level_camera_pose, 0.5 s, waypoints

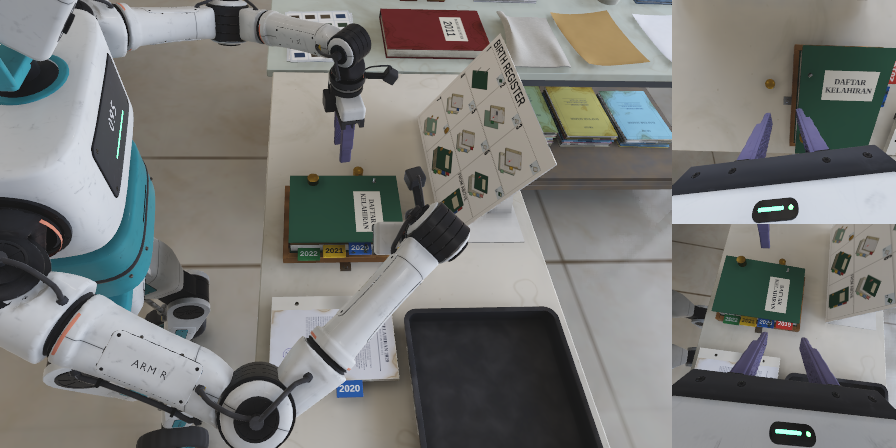R 144 695 455, -2 87 50, 100 0 4, 60. L 48 745 740, 1 100 1, 21 1 -98, 45. Base. Camera 1656, 4 81 58, 100 -5 0
R536674364498587550600500504060 L512686435501600501521501402045 B500500500

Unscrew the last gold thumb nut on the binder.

L497688422500600501475501403045
